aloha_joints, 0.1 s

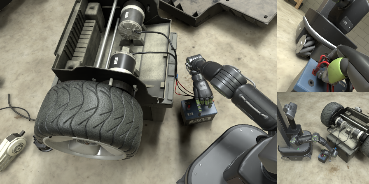R joints 109 -8 -25 72 -146 105 5, 364 -173 132, -37 9 -92, -79 49 37, 3, tips 13 38 112, 19 65 113, 6 50 63, -12 48 56, -37 112 79. Torso joints 26. Camera 172 295 1119, 42 -23 -88, -63 -77 -10
[1.906, -0.145, -0.431, 1.248, -2.541, 1.835, 0.087, 0.04, 0.013, 0.038, 0.112, 0.019, 0.065, 0.113, 0.006, 0.050, 0.063, -0.012, 0.048, 0.056, -0.037, 0.112, 0.079, 0.026]

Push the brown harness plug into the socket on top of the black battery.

[1.900, -0.143, -0.431, 1.244, -2.540, 1.831, 0.086, 0.03, 0.013, 0.040, 0.113, 0.019, 0.064, 0.112, 0.006, 0.050, 0.063, -0.012, 0.048, 0.057, -0.037, 0.112, 0.079, 0.026]
